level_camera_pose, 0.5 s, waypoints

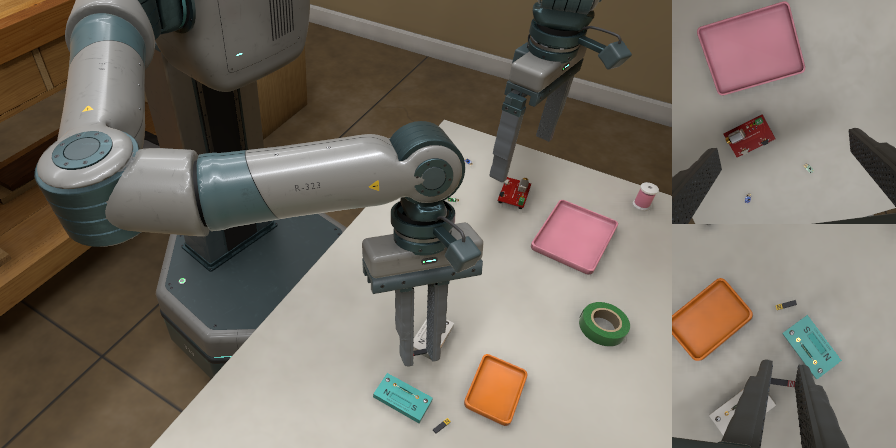R 105 615 400, 6 97 -25, -98 0 -21, 24. L 286 528 700, 0 100 0, -68 0 -73, 128. Camera 665, 0 70 72, 100 0 0
R526654350506597475402500479024 L572632425500600500432500427128

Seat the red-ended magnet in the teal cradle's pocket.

R520657338487596477413500549014
